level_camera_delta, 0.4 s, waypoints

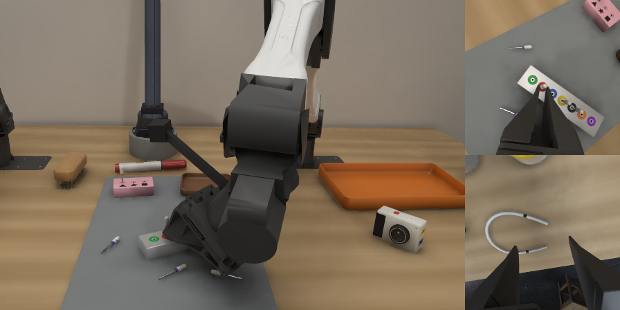R -401 217 464, -3 100 0, 100 3 8, 75. L -66 309 521, -48 81 34, 58 0 81, 10. Camera 344, 2 36 93, 100 -5 0

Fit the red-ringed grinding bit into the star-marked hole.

R500500500 L500499499500500500500
